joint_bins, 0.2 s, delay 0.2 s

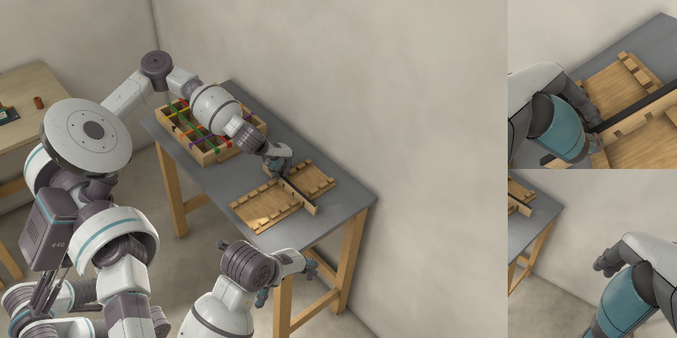R joints -33 68 118 123 102 -98 13, 377 -582 297, 0 0 -100, 100 0 0, 119, tips 21 -14 152, 30 130 154, 6 130 155. L joints 141 21 -102 106 63 -77 91, 752 -101 57, 0 -1 -100, -100 -1 0, 5, tips 22 -45 153, 34 -70 155, 9 -70 155. Torso joints 276. Base. Camera -40 -1067 1366, 40 57 -72, 81 -59 -2

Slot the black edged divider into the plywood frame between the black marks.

128 128 128 128 128 128 128 255 128 128 128 128 128 128 128 128 128 129 128 130 128 130 127 126 0 128 128 128 128 128 127 128 128 128 128 128 128 128
